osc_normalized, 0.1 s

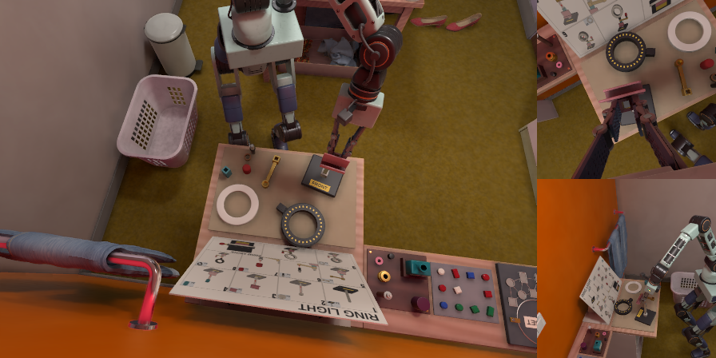R 553 139 989, 30 -17 -94, -53 -85 -1, 21. Base. Camera 831 -93 1648, -35 5 -94, 20 98 -2

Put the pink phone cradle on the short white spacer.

[-0.019, -0.002, -0.027, -0.001, 0.000, -0.026, 0.81, 0.000, 0.000, 0.000]
